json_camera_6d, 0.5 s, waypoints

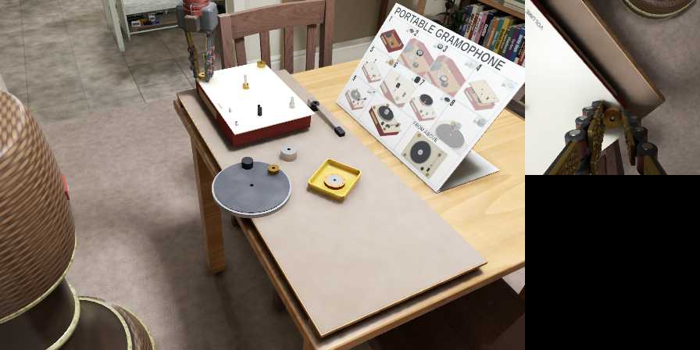R -162 -281 1167, 0 75 66, -97 -15 17, 23. Base. Camera 658, 0 -76 -65
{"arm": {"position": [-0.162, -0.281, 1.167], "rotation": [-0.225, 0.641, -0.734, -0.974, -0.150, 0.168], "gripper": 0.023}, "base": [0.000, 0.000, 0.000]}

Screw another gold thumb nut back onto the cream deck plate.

{"arm": {"position": [-0.163, -0.281, 1.166], "rotation": [-0.423, 0.588, -0.689, -0.906, -0.278, 0.319], "gripper": 0.038}, "base": [0.000, 0.000, 0.000]}
